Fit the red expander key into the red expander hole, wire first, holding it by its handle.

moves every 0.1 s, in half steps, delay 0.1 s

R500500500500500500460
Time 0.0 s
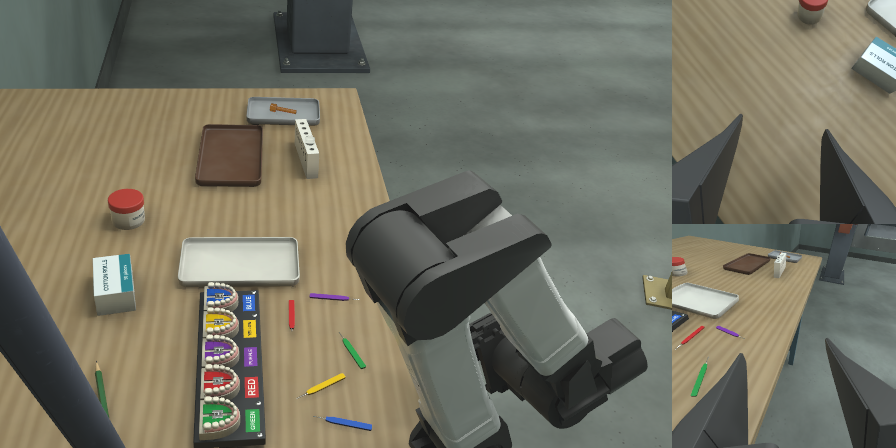C536 R549643421464523590586470542075 L384646445545575548572502431075

R492502502496492492460
R478502507491482480460
R461502514486466465477
R443504519482450449500
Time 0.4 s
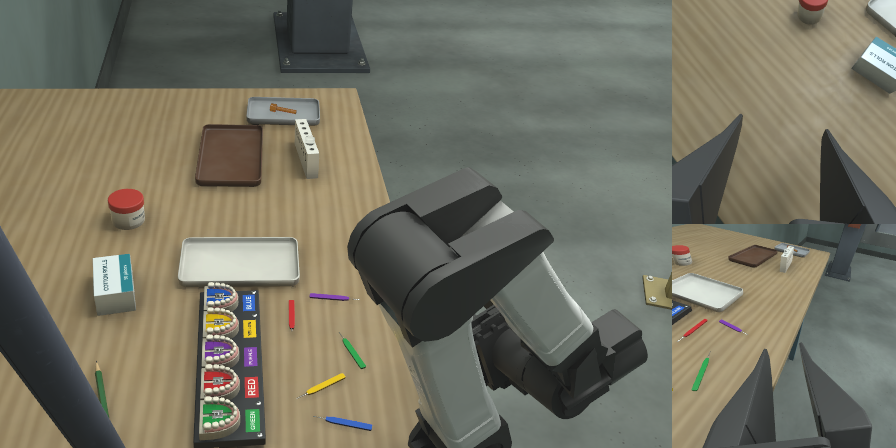C536 R546644422459529587580466549023 L384646445545575548572502431075

R431504521481436435500
R423502521483426425500
R419502520488420420500
R417504518494416418500
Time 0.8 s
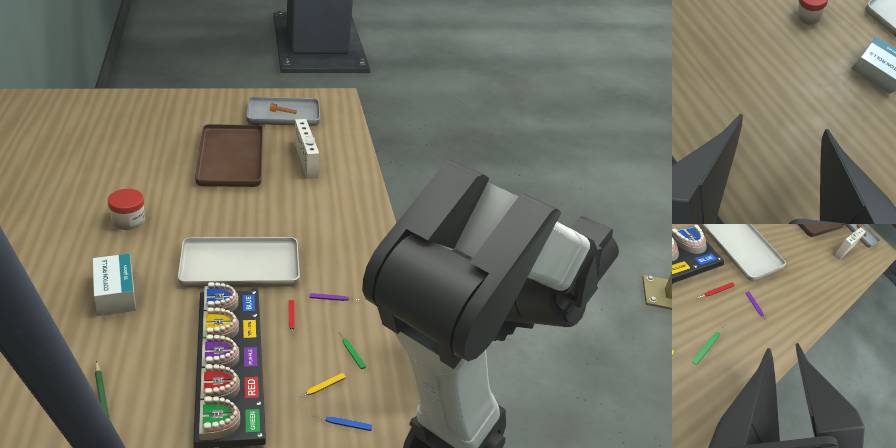C536 R533644427447559561533448578023 L384646445545575548572502431075

R419506514502414418500
R418506508506412420500
R418506504513412421500
R418510502517410423500
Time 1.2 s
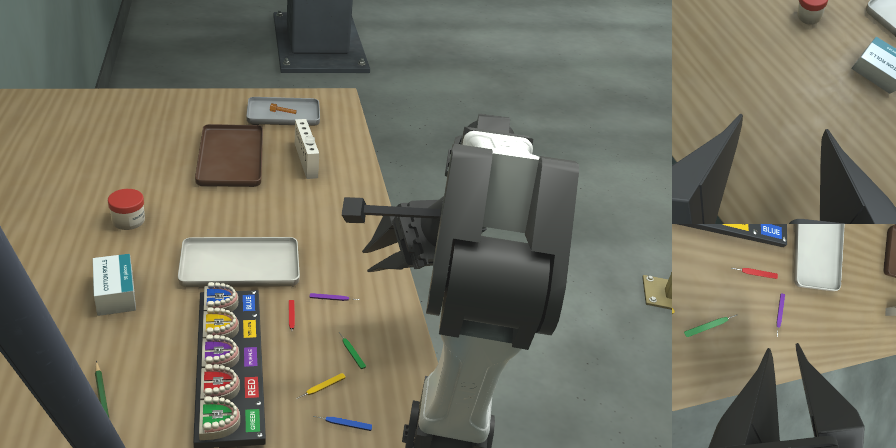C536 R518645431459584537461448576023 L384646445545575548572502431075

R422520503521410423500
R428536505525410425500
R440546505527414431500
R454550504525424441500
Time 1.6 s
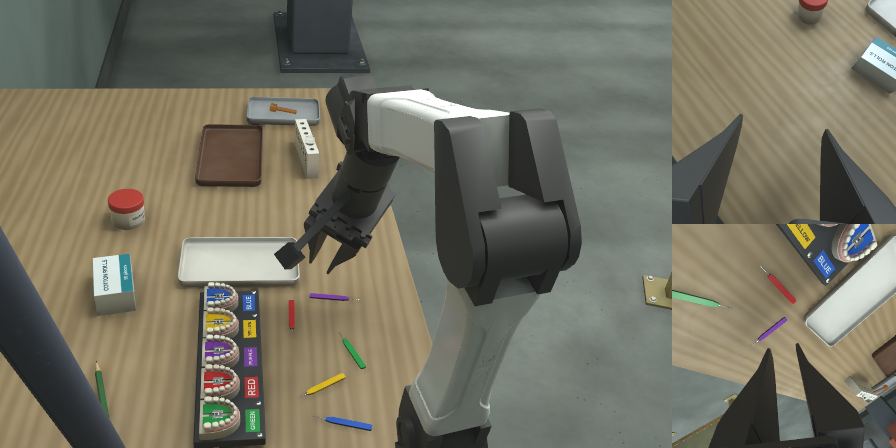C536 R503650433484592535409472531023 L384646445545575548572502431075

R466544504522440455500
R472538503517458469500
R484530501509478482500
hold
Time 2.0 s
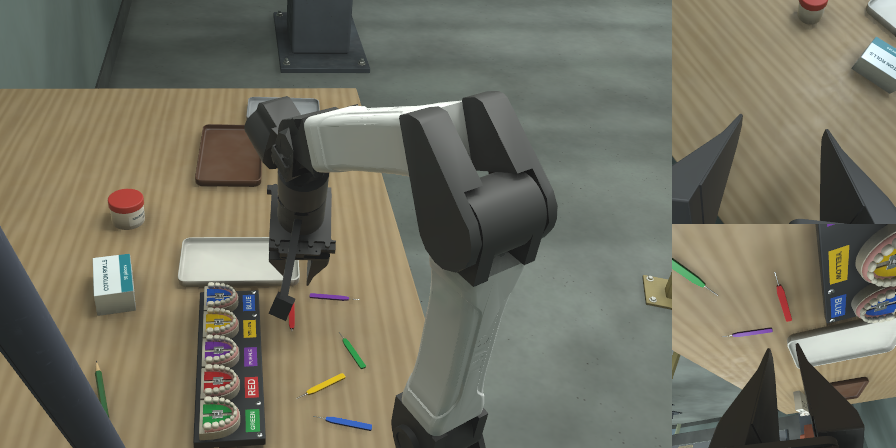C536 R497657434495590544400496495023 L384646445545575548572502431075

R498510498500496496500
hold
hold
R500516502
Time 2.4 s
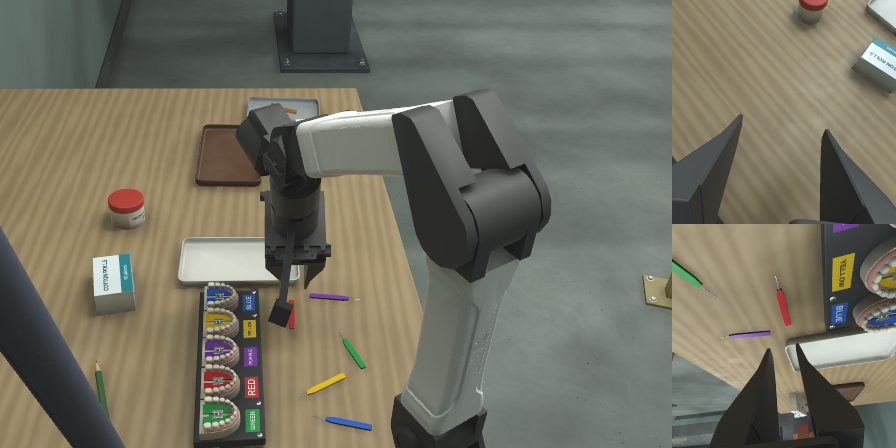C536 R496658434495590544400499493023 L384646445545575548572502431075

R496534504496500500500
R494548504
R494550504496500502500
R496542504496500502500
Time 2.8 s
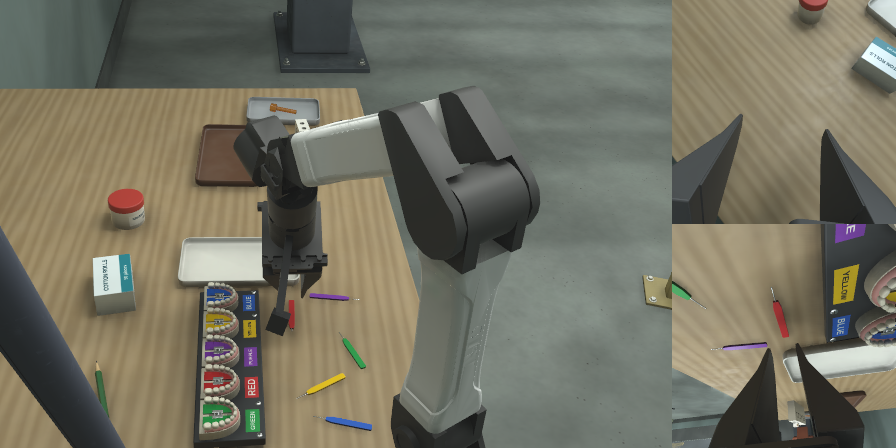C536 R495664435495590543400498493023 L384646445545575548572502431075

R498532504
R498526502
R500522500
R502520500
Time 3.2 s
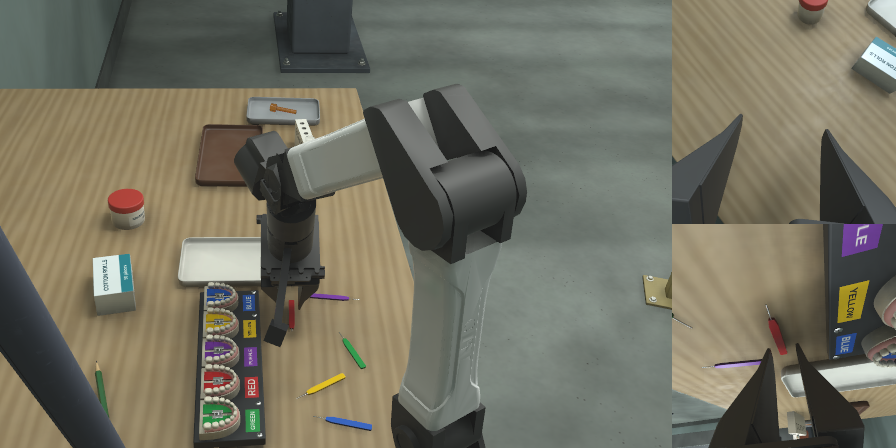C536 R495669436494591542400497493023 L384646445545575548572502431075

R502520498
R502516498
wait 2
R502514498500500498477
hold
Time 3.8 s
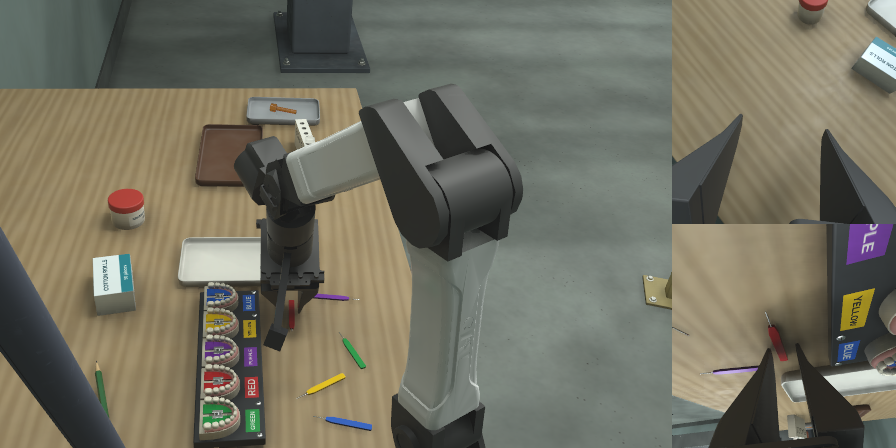C536 R495671436494591542400497493023 L384646445545575548572502431075

R506514500
hold
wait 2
R506502496
R506488496496506496500
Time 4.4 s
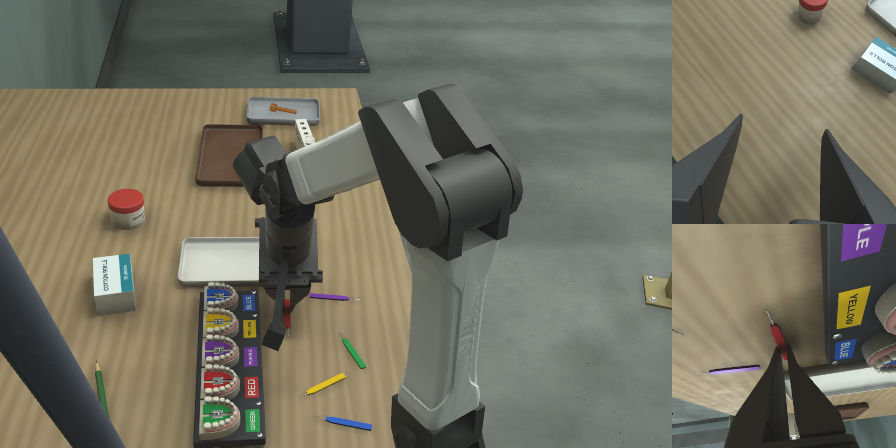C536 R494671437493590543400496493006 L384646445545575548572502431075

R508478498492530498500
R506470502490560502500
R510472498490580504500
R522480491494590502500
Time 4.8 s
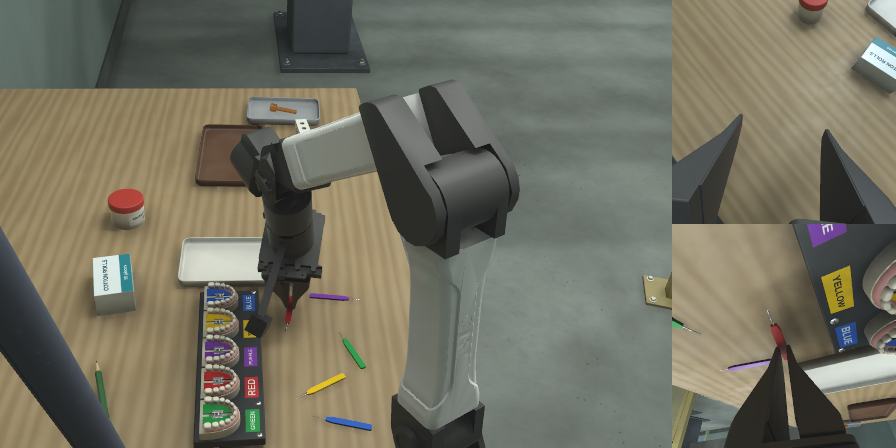C536 R495667436504593538402497517006 L384646445545575548572502431075

R531494487498594498500
R533504485502592496500
R528512489504580494500
R522514495506564494500
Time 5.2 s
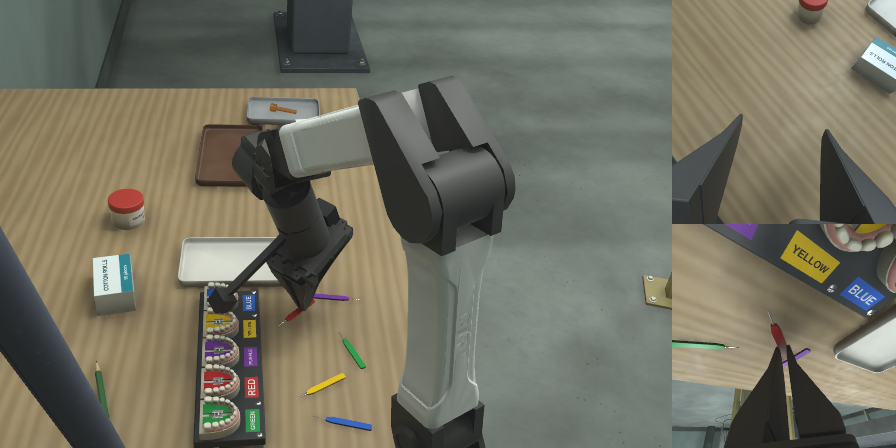C536 R500666432524593528428498569006 L384646445545575548572502431075

R514520497506538496500
R506520498
R502520498
R500518498
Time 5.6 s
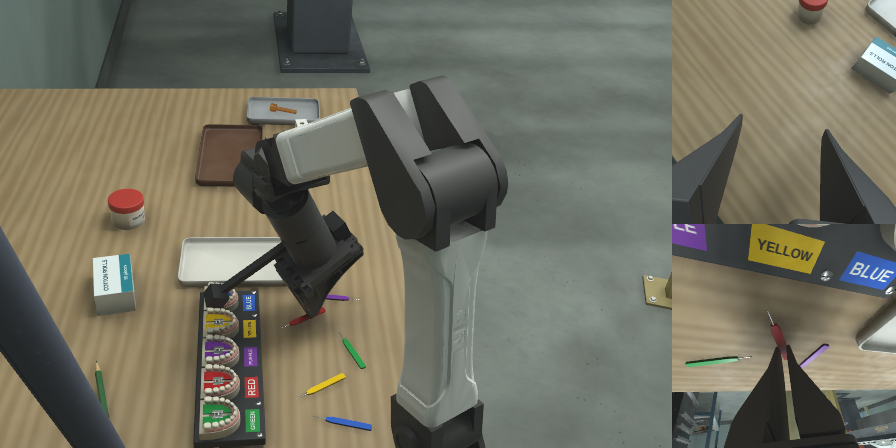C536 R502669432531592525445496584006 L384646445545575548572502431075

R500518498
R502516498
hold
hold
R500500500500500500500
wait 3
R500502500500500500516
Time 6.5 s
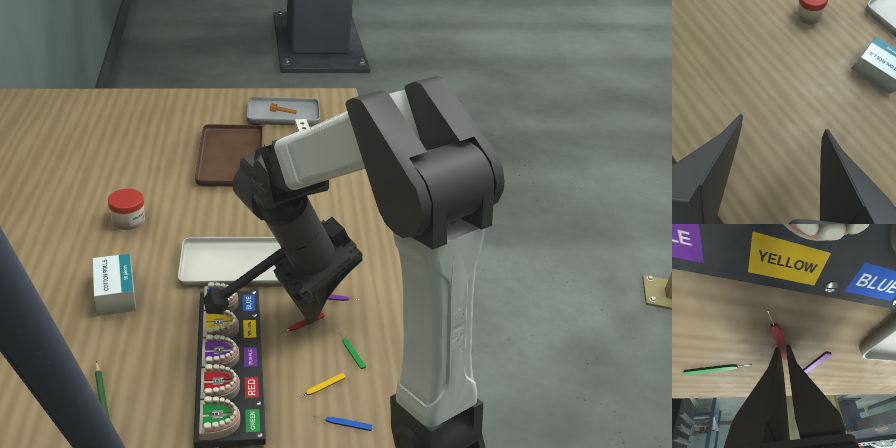C536 R502671432532592524445497583006 L384646445545575548572502431075

hold
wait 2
R500500500
R502496500494500502500
R502492498486500505500
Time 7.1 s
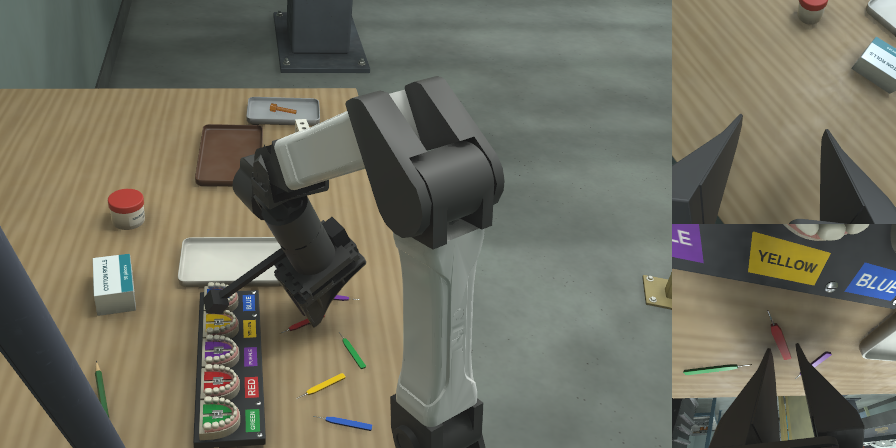C536 R502671432532592524445497584022 L384646445545575548572502431075

R502486498473498513500
R502484498459496522500
R504484500451496530500
R504484500450496538500
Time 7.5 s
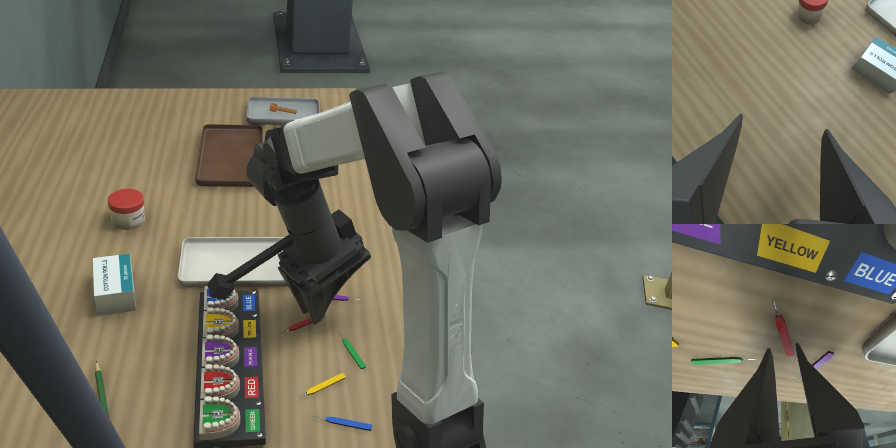C536 R503669431524597510444506583022 L384646445545575548572502431075

R504484502454498546500
R506484504460500550500
R508486508466504554500
R508488510473506557500
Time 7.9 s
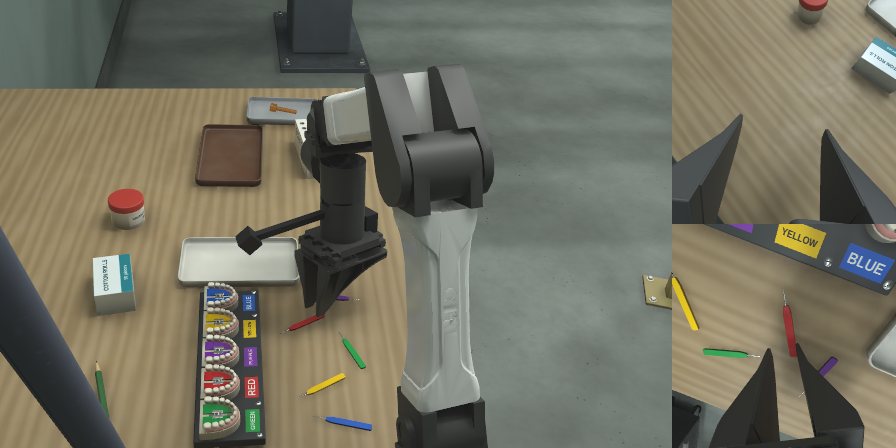C536 R504666431497598480440514579022 L384646445545575548572502431075

R508490510480508555500
R506490510486508549500
R506492510492508538500
R506496510495508528500
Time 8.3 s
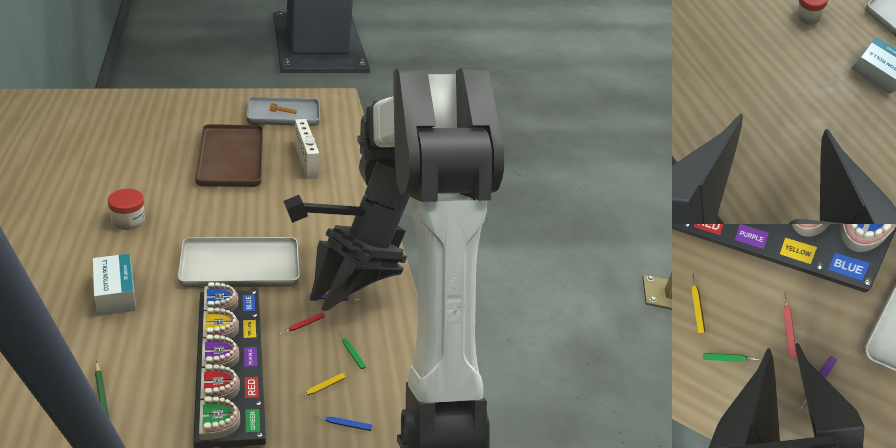C536 R505664433463587468440504580022 L384646445545575548572502431075

R504496508499506518500
R502498502
hold
hold
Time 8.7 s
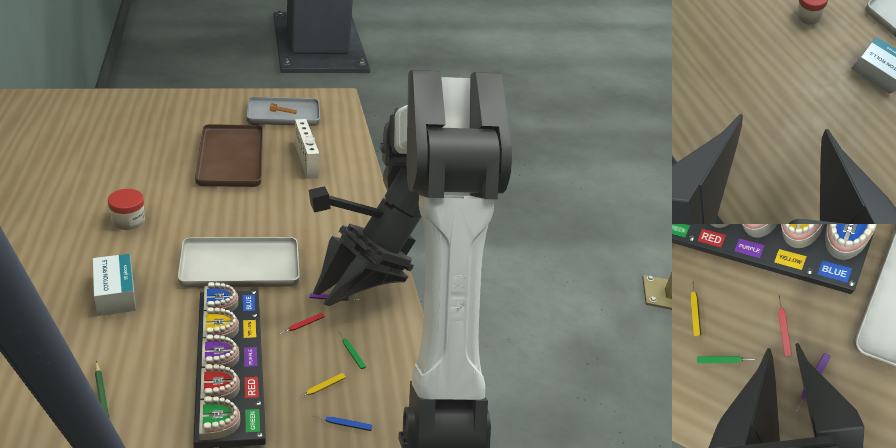C536 R506663434451581469443497582022 L384646445545575548572502431075

R490516494498502500500
R482528491496502500500
R484530491
R490526494498502502500
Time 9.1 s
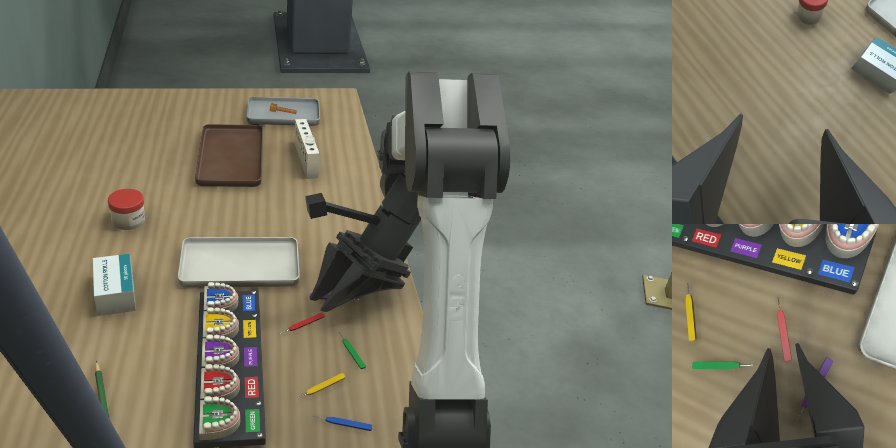C536 R504667433450581468443498582022 L384646445545575548572502431075

R496522498
R496520498
R496518498
R500516498
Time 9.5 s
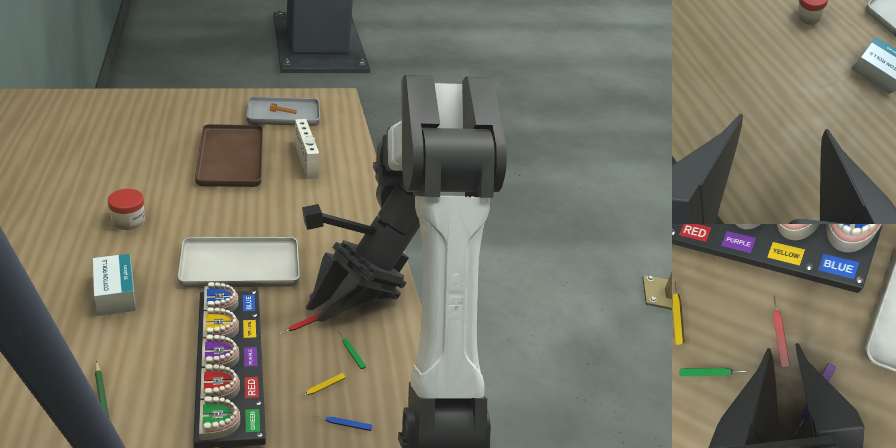C536 R504670433450581468444497583022 L384646445545575548572502431075

hold
R496512496
hold
hold
R500512496498500500477
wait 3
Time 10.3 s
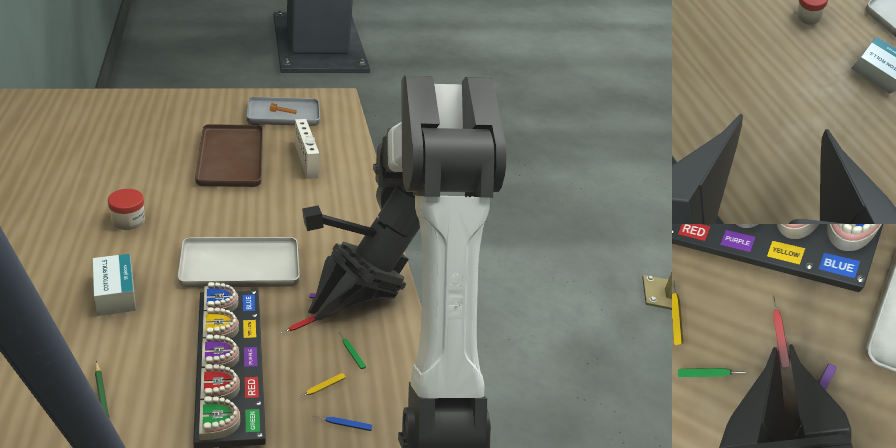C536 R504670433450580468444497583007 L384646445545575548572502431075

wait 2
R496490492
R491468486502498500500
R487444483518480499500
R485430481538460498500
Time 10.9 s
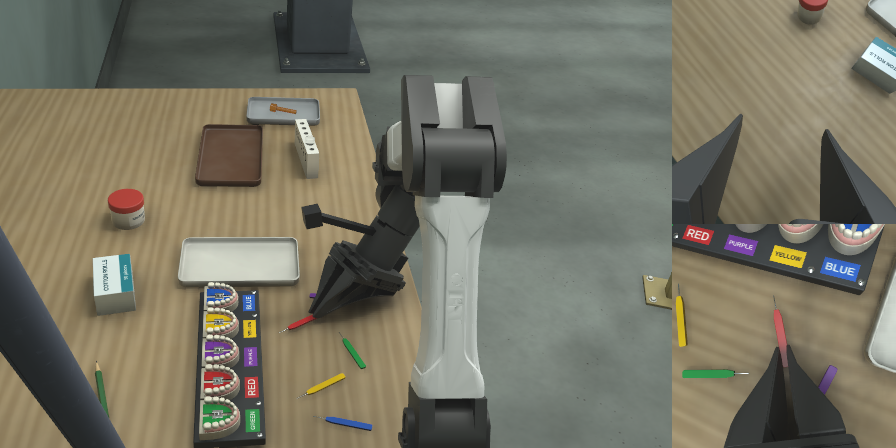C536 R503668432450580468444498583006 L384646445545575548572502431075

R483428477560438499500
R481434473574426501500
R476442465580418502500
R474450455580418502500
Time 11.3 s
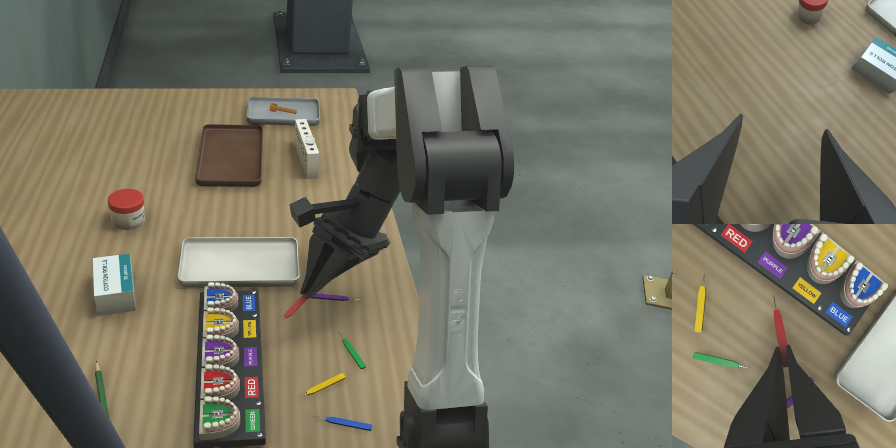C536 R500656428459589481420474554006 L384646445545575548572502431075

R470460449580418504500
R466466445582420506500
R461470442585422510500
R457474438587424512500
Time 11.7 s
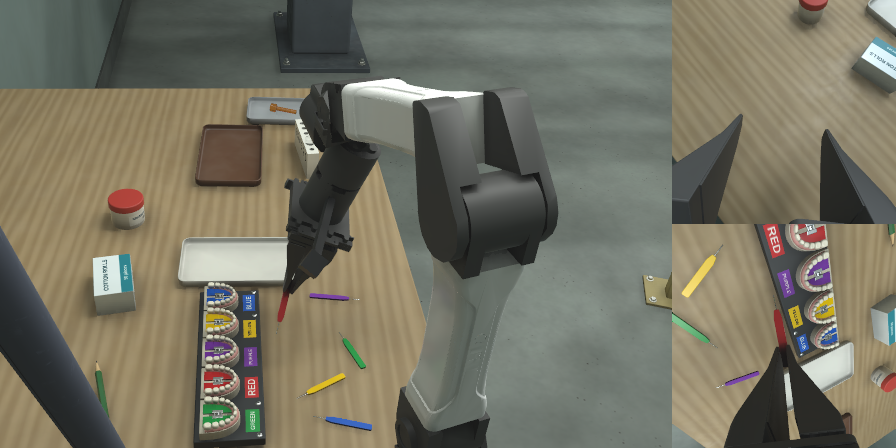C536 R493647420459591509409460488006 L384646445545575548572502431075

R455480434589426516500
R455488432585430520500
R459498436577440523500
R463506442565452521500
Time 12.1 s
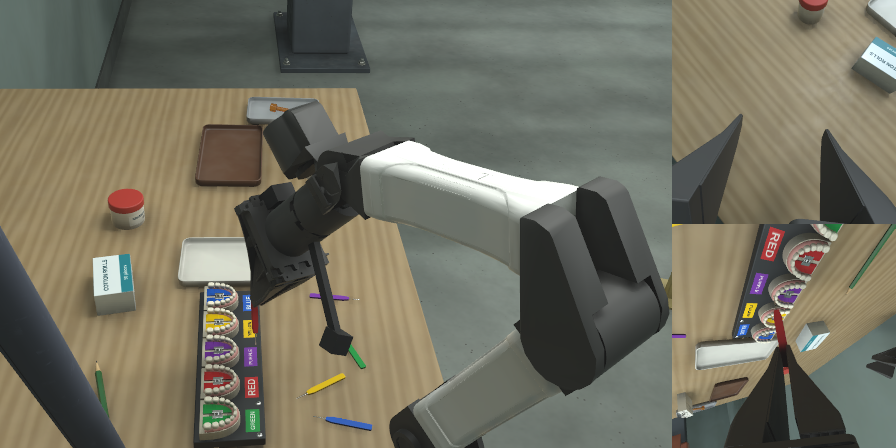C536 R484642408440573533434477429006 L384646445545575548572502431075

R470514451541472514500
R478518463518488507500
R487514479506496502500
R496508490
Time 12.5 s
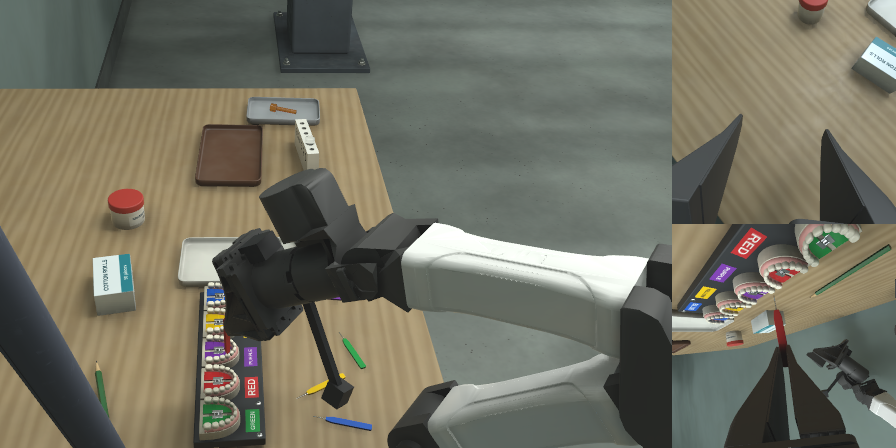C536 R478644398426555537452495412006 L384646445545575548572502431075

hold
hold
R496504498
R492508496500500500500
R488512497498500498500
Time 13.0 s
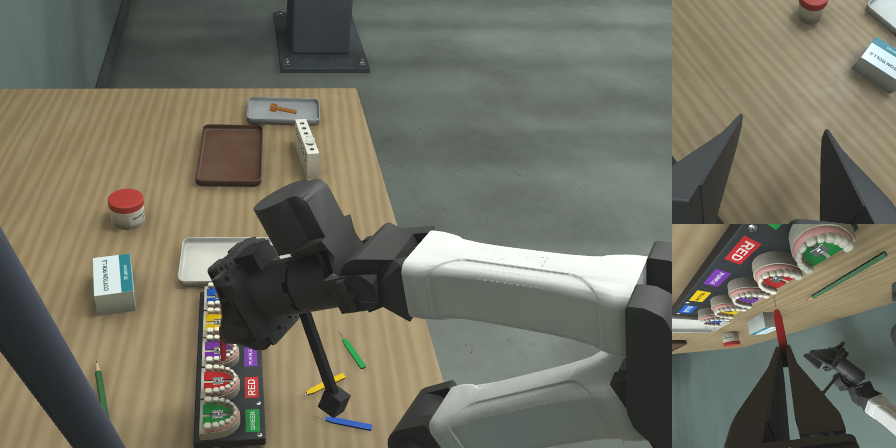C536 R478645397425555537453496412006 L384646445545575548572502431075

R488514499
R492514498
R496514500
R498510500
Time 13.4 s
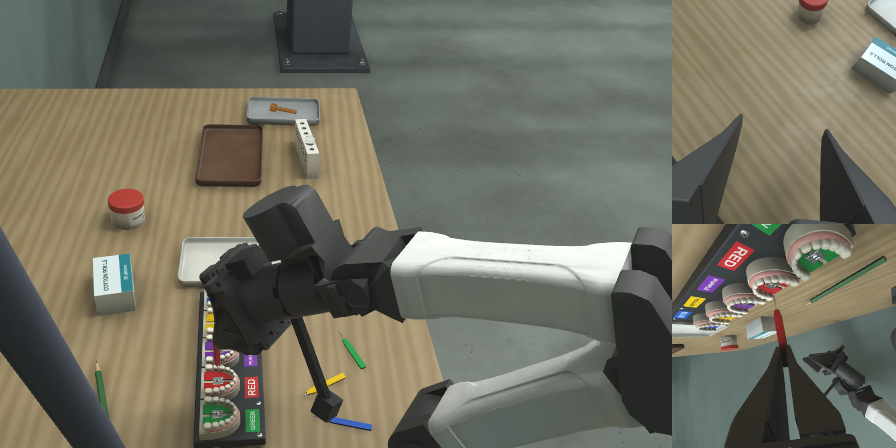C536 R476647397426556537453496412006 L384646445545575548572502431075

hold
hold
R500506500
R500510500498502498500
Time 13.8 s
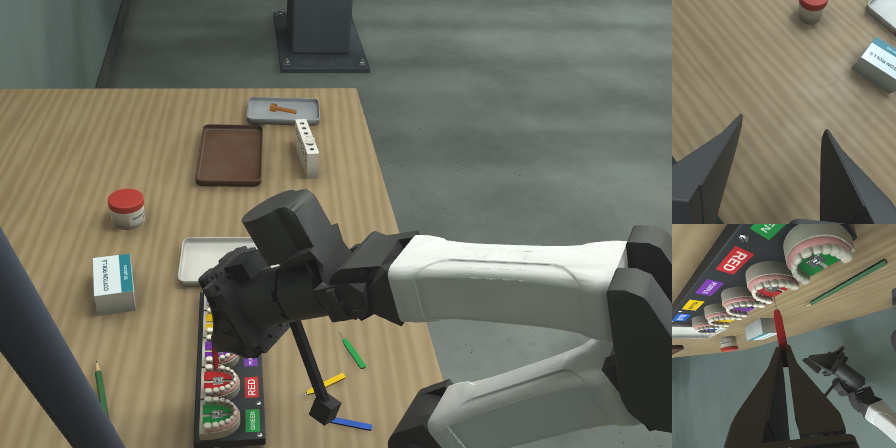C536 R475648397426556537453496412006 L384646445545575548572502431075

R500512500496502496500
R500512498496500496500
hold
hold
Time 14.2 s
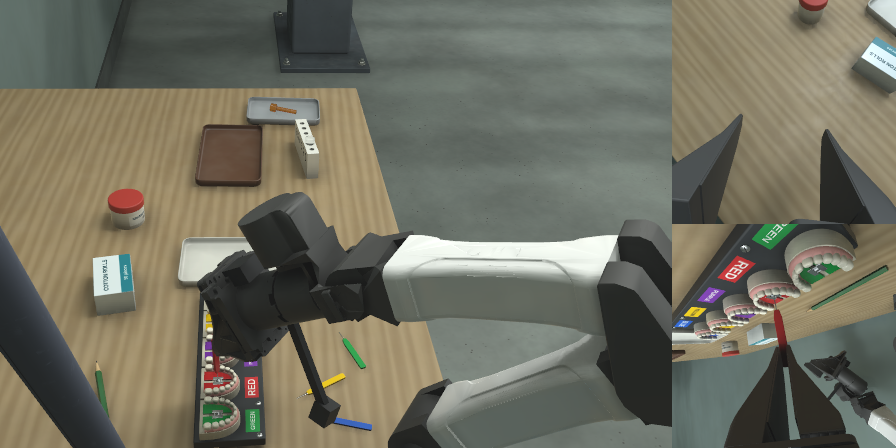C536 R476650397427558536453495412006 L384646445545575548572502431075

hold
R500506498
R500510498
R502514498
R502514498500500500500
R502512496
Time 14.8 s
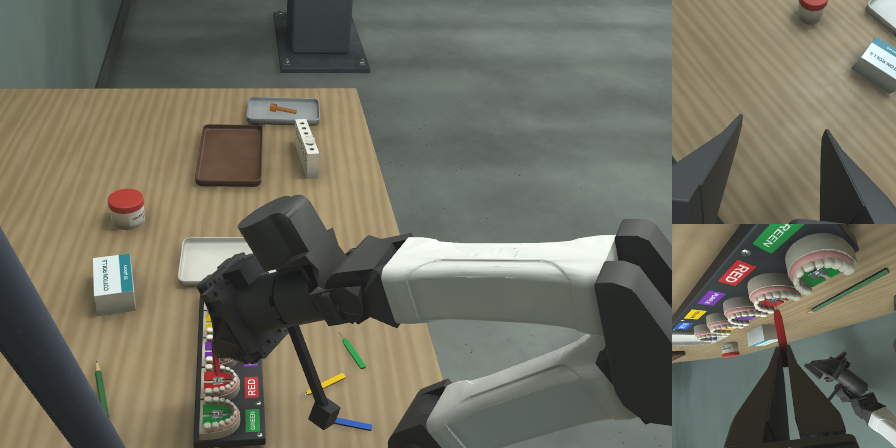C536 R476651397427558536452495412006 L384646445545575548572502431075

hold
R502508498
hold
R502508498498500498533
hold
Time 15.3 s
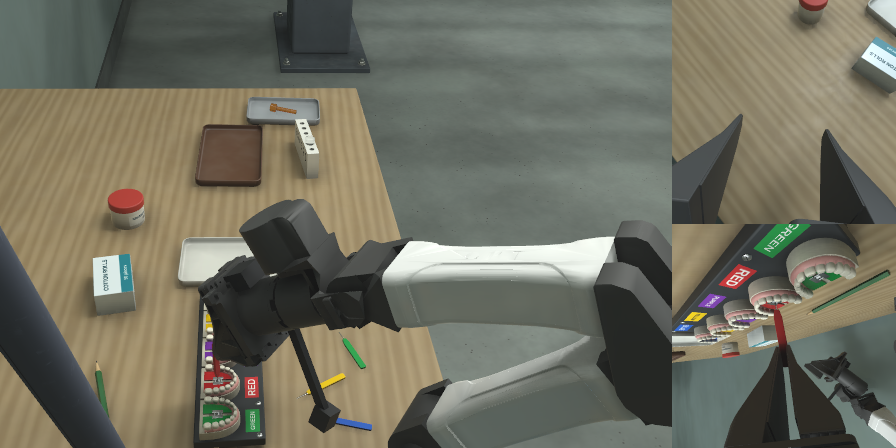C536 R476652397427557536453495412006 L384646445545575548572502431075

hold
hold
R502504498
R512498493
R522488489
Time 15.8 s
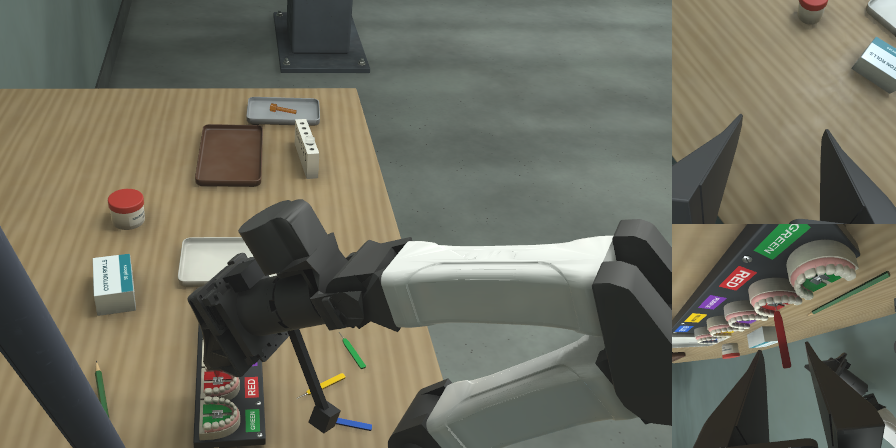C536 R476652397427558536452495412039 L384646445545575548572502431075

R533470483
R539454480
R537444482
R531444485
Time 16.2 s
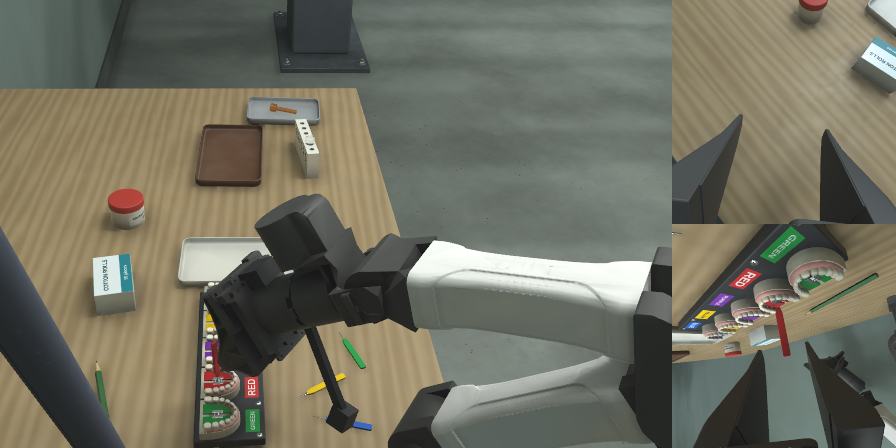C536 R481648394427558536453495412039 L384646445545575548572502431075

R525454487
R520466491
R512480495
R506490498
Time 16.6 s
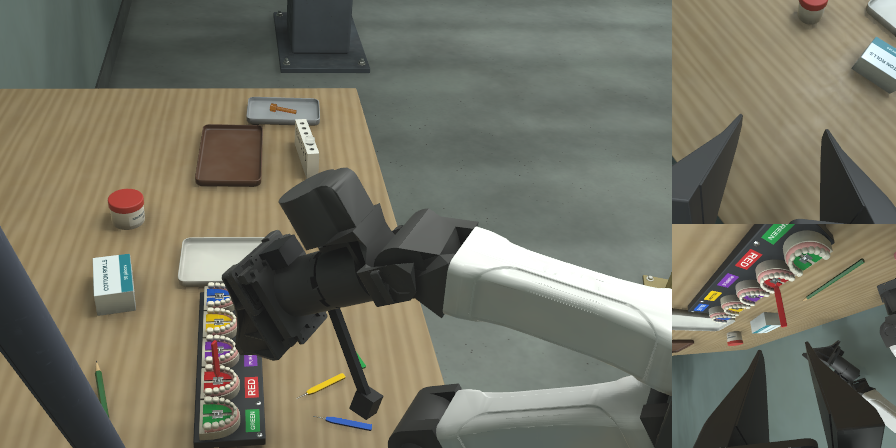C536 R486639392427558536453495412039 L384646445545575548572502431075

hold
hold
hold
hold
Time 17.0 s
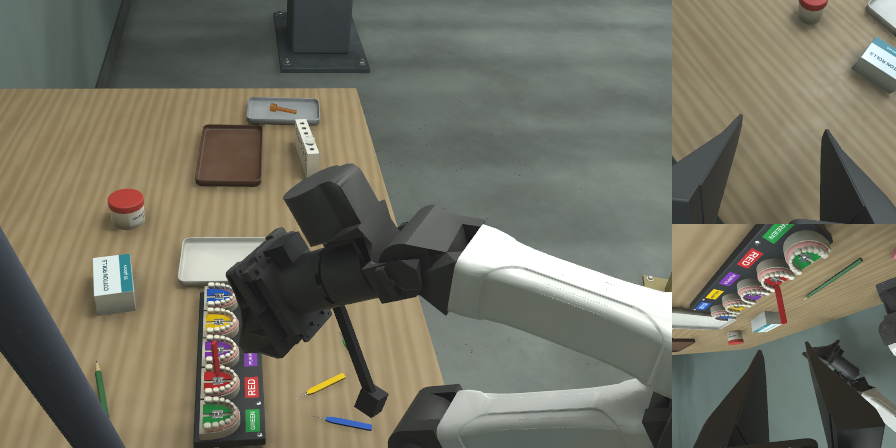C536 R487638391427559536452495412039 L384646445545575548572502431075

hold
hold
hold
hold
